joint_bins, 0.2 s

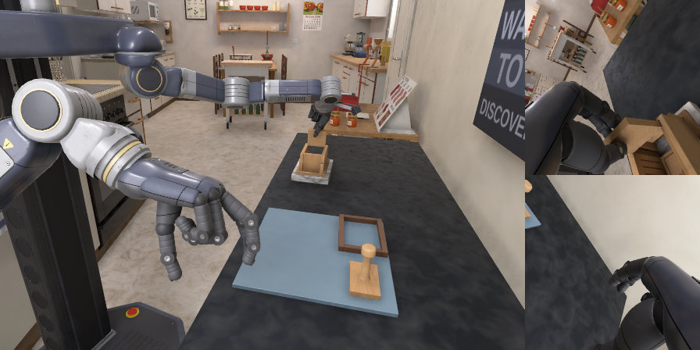R joints 50 57 -55 109 39 -79 2, 561 -219 228, 36 -15 -92, 86 44 27, 76, tips 15 1 125, 23 92 125, 7 92 125, -10 41 65, -21 39 59. L joints 59 78 -71 41 17 -96 67, 432 700 145, -35 13 -93, 11 -98 -18, 5, tips 15 -34 125, 24 -55 126, 5 -53 125, -10 -43 56, -22 -42 51. Torso joints 489. Camera 751 -496 477, -38 84 -39, 91 42 2

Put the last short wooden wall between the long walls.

128 128 128 128 128 128 128 202 128 128 128 128 128 128 128 128 128 128 128 128 128 128 128 123 136 142 99 143 137 105 0 128 128 128 128 128 128 128 128 128 128 128 128 128 128 128 128
